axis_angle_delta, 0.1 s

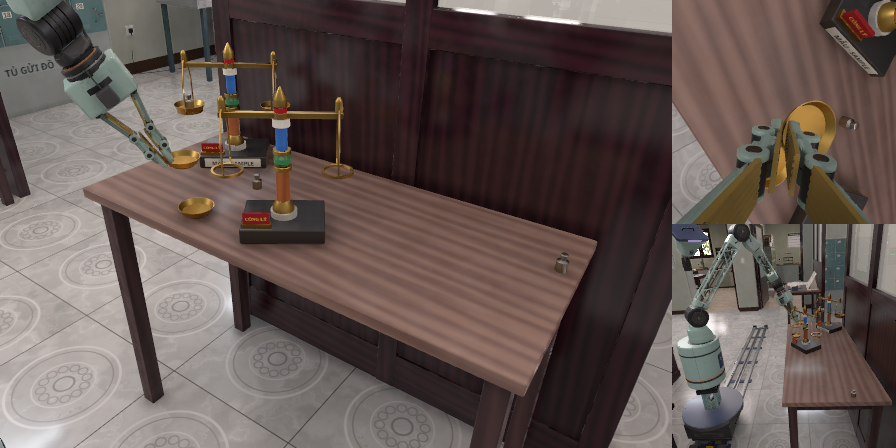R 763 195 879, 39 -30 -87, 66 -57 49, 5. Base. Camera -106 -638 1365, 79 35 -50, 42 -91 2

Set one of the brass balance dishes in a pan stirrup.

position: -3.6 -3.6 3.0; rotation: -0.09 0.10 -0.99 9.6; gripper: 0.0
base: 0.0 0.0 0.0
